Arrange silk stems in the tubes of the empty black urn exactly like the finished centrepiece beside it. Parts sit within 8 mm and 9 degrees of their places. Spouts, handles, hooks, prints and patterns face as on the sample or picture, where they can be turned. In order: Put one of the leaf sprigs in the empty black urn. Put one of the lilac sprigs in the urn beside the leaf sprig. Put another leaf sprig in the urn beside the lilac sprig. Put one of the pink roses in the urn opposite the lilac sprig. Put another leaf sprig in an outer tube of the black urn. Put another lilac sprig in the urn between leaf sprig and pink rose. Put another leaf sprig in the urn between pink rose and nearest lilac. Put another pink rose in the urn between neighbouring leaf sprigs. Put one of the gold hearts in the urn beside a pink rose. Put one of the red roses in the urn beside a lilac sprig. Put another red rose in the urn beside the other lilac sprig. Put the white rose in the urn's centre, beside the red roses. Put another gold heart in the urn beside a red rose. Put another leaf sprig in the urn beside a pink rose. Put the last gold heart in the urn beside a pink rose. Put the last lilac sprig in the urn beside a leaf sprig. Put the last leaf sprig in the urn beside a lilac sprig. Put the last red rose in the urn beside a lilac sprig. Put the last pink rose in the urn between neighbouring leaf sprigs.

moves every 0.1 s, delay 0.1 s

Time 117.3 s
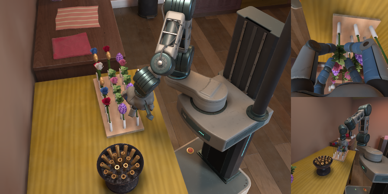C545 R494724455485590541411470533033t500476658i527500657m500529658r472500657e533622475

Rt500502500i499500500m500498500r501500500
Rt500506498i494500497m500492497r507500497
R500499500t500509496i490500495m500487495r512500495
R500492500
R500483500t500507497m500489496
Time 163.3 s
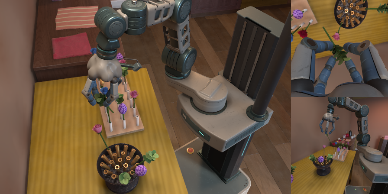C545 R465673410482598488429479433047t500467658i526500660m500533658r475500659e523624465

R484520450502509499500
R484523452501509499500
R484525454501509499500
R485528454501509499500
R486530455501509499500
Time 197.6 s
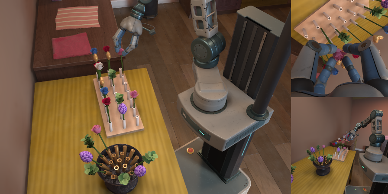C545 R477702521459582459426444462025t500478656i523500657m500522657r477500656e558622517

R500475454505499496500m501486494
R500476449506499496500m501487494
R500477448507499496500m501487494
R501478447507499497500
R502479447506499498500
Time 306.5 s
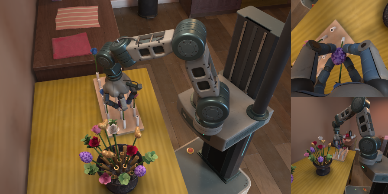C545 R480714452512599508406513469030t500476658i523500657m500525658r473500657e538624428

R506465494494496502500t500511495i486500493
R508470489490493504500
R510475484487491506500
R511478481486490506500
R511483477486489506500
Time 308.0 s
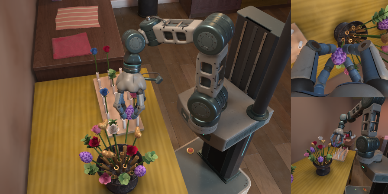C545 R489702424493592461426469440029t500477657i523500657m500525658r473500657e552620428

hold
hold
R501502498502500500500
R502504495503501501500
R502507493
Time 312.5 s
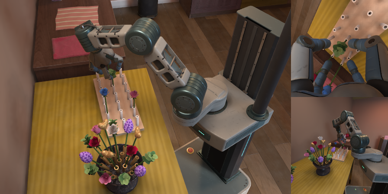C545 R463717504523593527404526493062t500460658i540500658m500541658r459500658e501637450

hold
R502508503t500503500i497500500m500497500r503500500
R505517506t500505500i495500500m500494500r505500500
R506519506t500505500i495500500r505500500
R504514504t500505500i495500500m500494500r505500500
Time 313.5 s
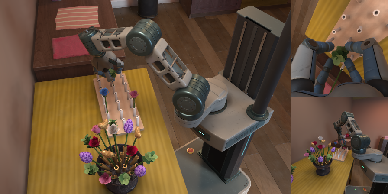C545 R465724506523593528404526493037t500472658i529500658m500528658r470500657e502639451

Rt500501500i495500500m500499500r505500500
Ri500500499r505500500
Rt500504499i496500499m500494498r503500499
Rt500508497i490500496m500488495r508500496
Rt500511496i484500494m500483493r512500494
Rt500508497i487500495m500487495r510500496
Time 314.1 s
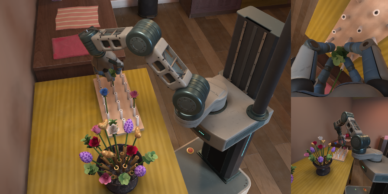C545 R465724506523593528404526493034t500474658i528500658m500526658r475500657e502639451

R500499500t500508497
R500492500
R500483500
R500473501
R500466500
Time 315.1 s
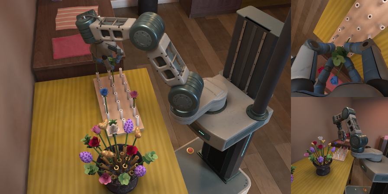C545 R467703499520594527403523492033t500474657i528500658m500526658r475500657e508630446

R522480455496498505500t500507498i487500495m501487495r508500497
R525482454495498506500t500508497i486500494m501486494r510500496
R528484453495497506500t500508497i487500495m501487495r509500496
R530487454495497506500m501487495
R531490455494497506500t500509496i485500493m501485493r511500495
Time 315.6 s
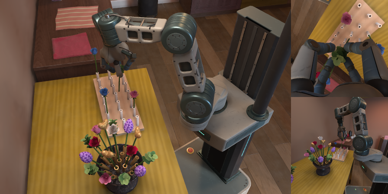C545 R480694475509597521402512486033t500474658i528500658m500526658r475500657e534622431

R533493456494498507500t500510496i483500493m501483493r513500495
R534496456494497507500i483500492m501483492r513500494
R534499456493497507500m501483492
R533501456493497507500m502483492
R531502454493497507500t500510496m502483493e558501490
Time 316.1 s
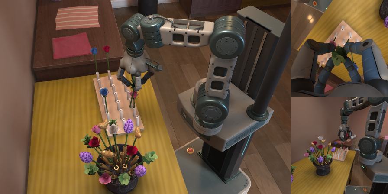C545 R497692451495599510402497480033t500474657i527500658m500526658r475500657e568620421

R527503452493496507500m502483493
R521504450492496508500m502483493
R513506449492497508500m502483493
R505508450493497506500m502483492
R500509455495498505500m502483492
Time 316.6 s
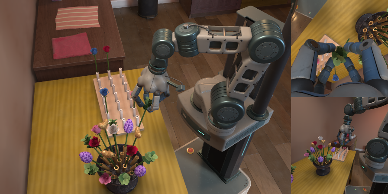C545 R506695425482598498405482476033t500474657i527500657m500526658r475500657e589621420

R494511468497499503500m502483492
R493513482m502483493
R495509492m502483493
Rt500509497i485500494m502485494r510500496
Rt500507497i487500495m502487495r508500497
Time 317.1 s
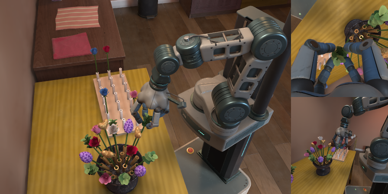C545 R504700415479598495405479476033t500474657i527500658m500526658r475500657e588621423

R499500501m502487494
Rm502487494
R499500501499499501500m502487494r508500497
R500501501497499501500m502487495
R499502501496499502500m502487495
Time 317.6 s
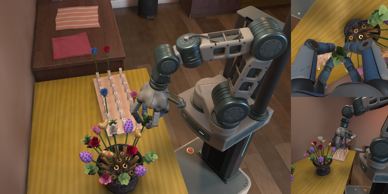C545 R504700415478597493406477475033t500474657i528500658m500526658r475500657e589621422

R498504500m502487495
R498506498i486500494m502487494
R496509496499500500500m502487494
R495511496m502487494
R494513495m503487494
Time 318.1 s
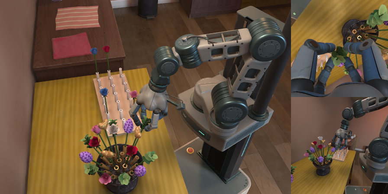C545 R502703414477597490406475476033t500474657i528500658m500526658r475500657e587621422

R495515494m503487495
R495515495500500501500m503487495
R496512496499500501500m503487495
R497509497m503487494
R498506499499500501500m503487494
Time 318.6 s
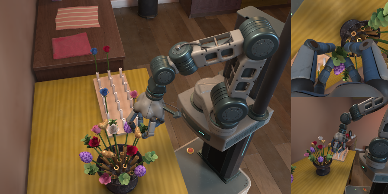C545 R500710412476597490406474476033t500474657i528500658m500526658r475500657e582620422

Rm503487495r507500497
Rm503487495
Rm503487495
Ri485500494m503487495r508500497
Rt500506498i489500496m502490496r506500498
Rt500502500i496500499m501497499r502500500
R500499500t500499500i501500500m500501500r499500500
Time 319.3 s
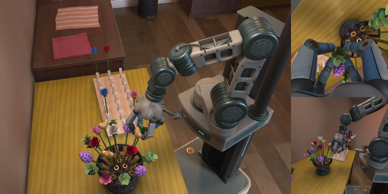C545 R500711412476596489407474476034t500473658i528500658m500526658r474500657e582620422

R501498500t500497500i503500500m500503500r497500500
R501496500t500495500i505500500m500505500r495500500
R502491501t500486499i514500499m500515499r486500500
R503485503t500489499i510500499m500512499r488500500
R503478508t500493500
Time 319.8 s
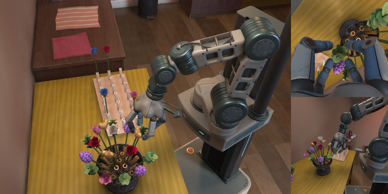C545 R501707412476596489407474476058t500461657i539500657m500538658r463500657e585620422

R502473514i501500500
R497472526500502500500
R491473537500503500500
R486478544501505500500e482498491
R483484548501506500500e475497495
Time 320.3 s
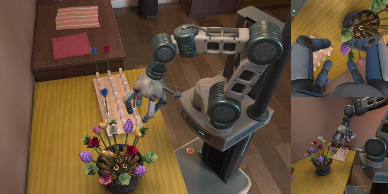C545 R498694427475596491406473480063t500459658i540500657m500541657r460500657e584621417

R482490549500507501500e469497500
R479495550500507501500
R479500550501507500500
R479502550501508500500
R479504549501508500500
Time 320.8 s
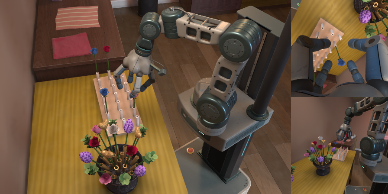C545 R488691453473596494404473492063t500459658i540500657m500541657r460500657e565620421

R479504549501508500500
R480505550501508500500
R481505550501509500500
R481505550501509500500
R481504550501509500500
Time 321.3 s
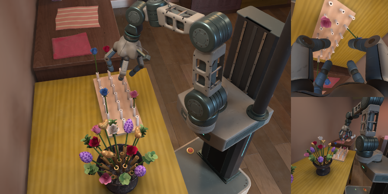C545 R478694479474596499404474506063t500459658i540500657m500541657r460500657e547621433

R482504551501509500500
R483504551501510500500
R483504550501510500500
R483503550501510500500
R484503551501510500500
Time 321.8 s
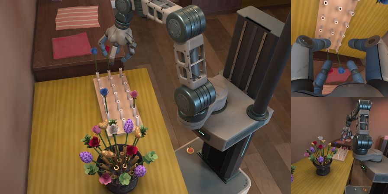C545 R469696506475597504406475522063t500459658i540500657m500541657r460500657e531624450

R485504551501510500500
R485505549501508501500
R486505545501506501500e481514533
R489507534501504500500e485515526
R491509522e490511516
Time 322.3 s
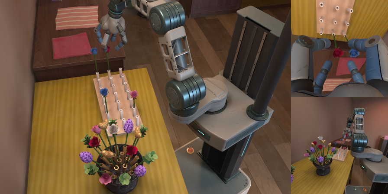C545 R462698530477597508409475534063t500459658i540500657m500541657r460500657e520631468

R495506510
R498502503501500501500
hold
hold
R500500500
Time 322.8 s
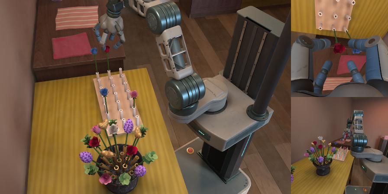C545 R460700533476597509410474534063t500459658i540500657m500541657r460500657e519632470

R500505501t500512500i488500500m500489500r512500500
R499514502m500488500
R497520502t500513500i488500500m500488500r512500500
R496518502499500501500t500511500i488500500m500488500r512500500
R497512501t500506500i495500500m500495500r505500500
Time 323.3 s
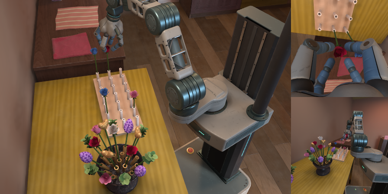C545 R459707534476597509410474534034t500475658i526500658m500527657r474500658e518634472

R499506501t500504500i495500500m500495500r505500500
Rt500503498i496500498m500496498r504500498
R499504500t500507497i490500496m500490496r510500496
Rt500510495i485500493m500484493r515500493
Ri485500493
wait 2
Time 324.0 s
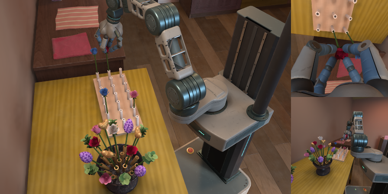C545 R459708534475596509410473534028t500478657i523500657m500525657r477500657e518634472

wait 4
R500499500
R500492500
R500480501
R500468500
R500465498
R500468496
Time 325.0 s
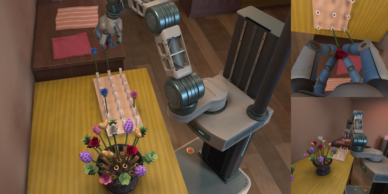C545 R459698534475596509410473535028t500478657i523500657m500525657r477500657e518631471

R500473488
R498478474499499501500
R498481460499498504500
R501481452499498506500
R505482449498497508500
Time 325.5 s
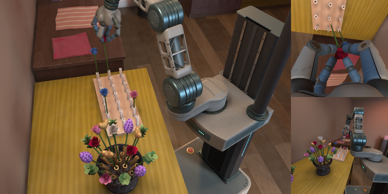C545 R458685521471595508411470533027t500479657i523500657m500525657r477500657e524625461

R508483449498496510500t500507497i485501493m500484493r514501494
R509484449497495511500i485501493r514501494
R510484448497495511500i485501493r514501494
R509484448498494510500i485501493r514501493
R508483448498493509500i485501493r514501493
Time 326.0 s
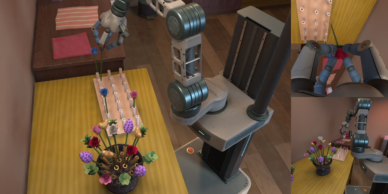C545 R462676494454589503415455528027t500479657i523500657m500525657r477500657e538620440

R506482449498493508500i485501493r514502493
R504482450499493507500i485502493r514502494
R504480450499493506500i485502493r514502494
R504478450499492505500i485502493r514502494e521500481
R506476452499492505500i485502493r514502493
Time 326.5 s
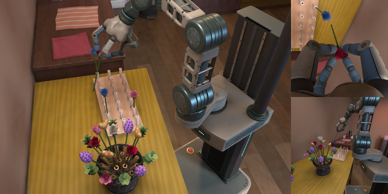C545 R464666467442582495419444519027t500479657i523500657m500525657r477500657e550620425

R509476452500491505500i485502493r514502493
R512477453500491504500i485502493r514502493
R516480453500490503500i485502493r514502494
R521486454500489501500i485502493r514502494e524501491
R525495454501488498500i485502493r514502493e530500495
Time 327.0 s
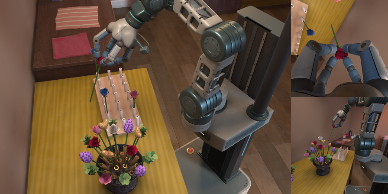C545 R470654442438577486422438505027t500479657i523500657m500525657r477500657e561620417

R526506457501487494500i485502493r514502493e526499500
R523515462501487491500i485502493r514502493e515499504
R518523467501487488500i485502493r514502493
R515529470500486487500i485502492m500484492r514502493
R512535473500488487500i485502492r514502493
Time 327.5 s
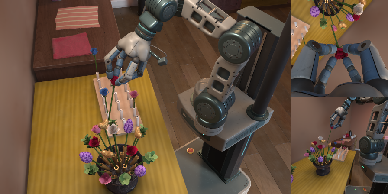C545 R483661421454585475415450485027t500479657i523500657m500525657r477500657e569620419

R507540478499491490500i485502493r514502493
R504537483499495493500i486502493r514502493
R501529490i486502493r514502493
R499517496i486502493r514502493
R500507499501500500500i485502493r514503493
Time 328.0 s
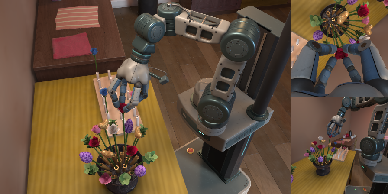C545 R486679411469590469411461476027t500479657i523500657m500525657r477500657e571620420

R500501500i485503493r514503493
Ri485503493r514503493
Ri485503493r514503493
Ri485503493r514503493
R500500500500500503500i485503493r514503493
R501501500501501505500i485503493m500483492r514503493
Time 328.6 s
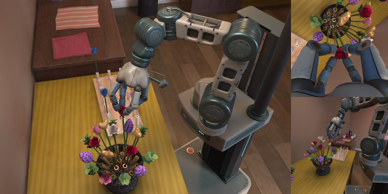C545 R485679411469590470411461476027t500479657i523500657m500525657r477500657e572620419

R502502500501502505500i485503493r514503493
R502503499501501504500i485503493r514503493
R500507499i485503493r514503493
R499511498500500501500t500506497i485503493r514503493
R499515497i485503493r514503493
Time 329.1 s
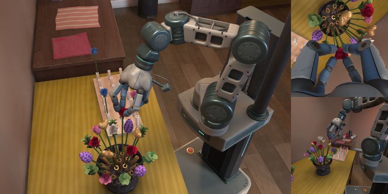C545 R486682411462588471414456476027t500479657i523500657m500525657r477500657e577621418

R499516496t500506498i486503494r514503494
R500516497i486503493r514503493
R500515498499500500500i485503493r514503493
R500512500i485503493r514503493
R500508501499501501500i485503493r514503493
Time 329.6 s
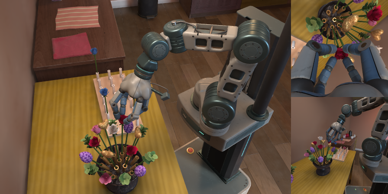C545 R485690409462588470414455477028t500478657i523500657m500525657r477500657e577621419

R500504500t500505498i488503495m500485493r512503495
R500501500t500503499i490503496m500487494r509503496
Ri490503496r509503496
Ri490503496r510503496
Ri489503495r511503495
Rt500502499i494501498m500493497r505501498
R500500500t500501500i499500500m500501500r500500499
R501499500t500498500i502500500m500502500r498500500
R501498501t500496500i504500500m500504500r496500500
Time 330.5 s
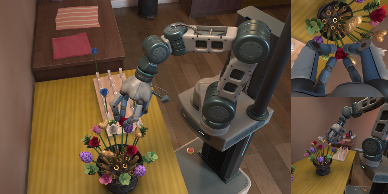C545 R486691410461587470414454478030t500478657i524500657m500526657r476500657e578621419

R502495502t500488500i511500500m500510500r490500500
R504490504t500483500i516500500m500514500r485500500
R508484509t500487500i512500500m500510500
R511478515502500499500
R512480524505501497500m500502500
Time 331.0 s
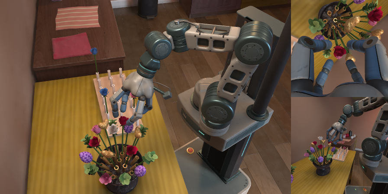C545 R488686412461587470414454478060t500460657i539500657m500539657r461500657e580621416

R511487534510502495500
R509498541514502494500
R506508543516502493500
R504516543517503492500
R502520542518503492500
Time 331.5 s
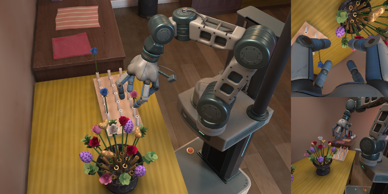C545 R493684432469595491410467472062t500460657i540500657m500540657r459500657e579622414

R501524539518503492500
R500527537518503492500
R499529535519503492500
R498531532519503492500
R497532529519503493500
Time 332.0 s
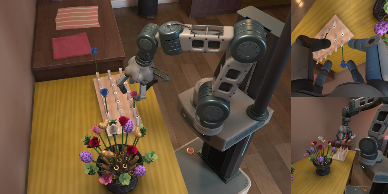C545 R493697452483596521405489470062t500460657i540500657m500540657r459500657e571620421

R496533528518503493500
R496531525514502494500
R497527520509501496500
R498519513
R500509506502500500500
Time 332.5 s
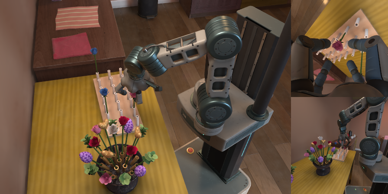C545 R492712465493590542404505473062t500460657i540500657m500540657r459500657e555620423

hold
hold
hold
hold
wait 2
Re499498504
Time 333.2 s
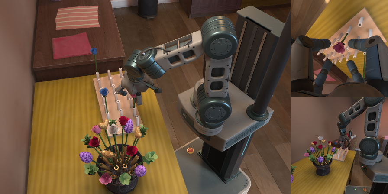C545 R492714465493590543404505473062t500460657i540500657m500540657r459500657e555620423

hold
Re499500508
R500501500t500504500i495500500m500496500r504500500
R499508505t500511500i488500500m500488500r511500500
R499516508t500511500i488500500r511500500
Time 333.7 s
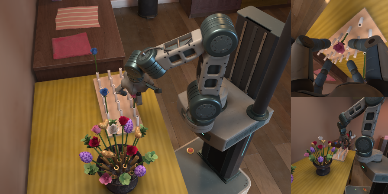C545 R492714466493590543404505473058t500462657i538500657m500538657r461500657e554620426

R499517509t500511500i488500500m500488500r511500500
R499514508499500501500t500511500i490500500m500489500r511500500
R499509505t500504500i495500500m500495500r504500500
R500505502t500499500i496500500m500500499r504500500
Rt500502499i498500499m500495498r502500499
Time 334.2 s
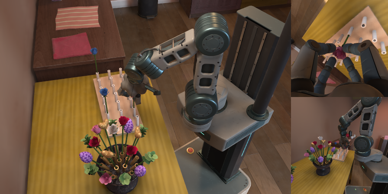C545 R491720469492590543404504473032t500475657i523500657m500526658r476500657e550620427

Rt500506498i492500496m500489496r508500497
Rt500510497i487500494m500484494r512500494
Rt500510496i486500493m500483493r512500494
Ri487500494m500483493r510500495
hold
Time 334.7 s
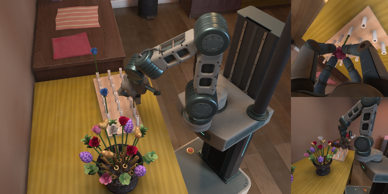C545 R491720469493590543404505473030t500476656i520500656m500525657r480500655e550620427

Rr509500496
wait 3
R500497500
R500488500
R499476501t500508498i490500495m500485494r507500497
R500466500t500509497i488500494m500483493r508500496
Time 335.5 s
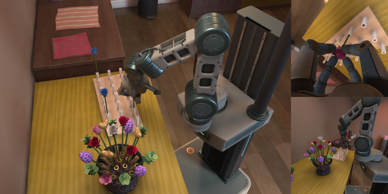C545 R491717469493590543404505473030t500476656i520500657m500525657r480500655e553620426

R500462499i487500494r509500496
R501462497500500501500t500510496
R503465486500499502500m501483492
R506469473500497504500
R511473462499495507500
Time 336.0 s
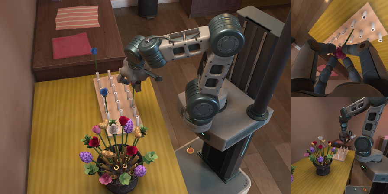C545 R492698466490590542404502472030t500476657i520500657m500525657r481500655e565620425

R516476456499493509500
R522480454499493509500
R526485454500492509500
R530490456500492509500
R534494458500492509500m501483493r508500496
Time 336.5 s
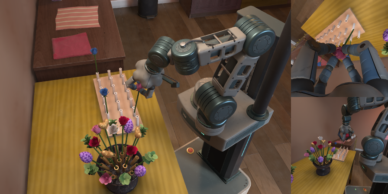C545 R502688442470587539409487460030t500476657i520500657m500525657r481500655e588623432

R537497460500492509500m501483493
R538500460500492508500m501483493e514502528
R535503459500491509500m502483493e507498520
R528505456501491509500m502483493e504494505
R516507454502490510500t500509497i490499495m502485494r505500498e499492491
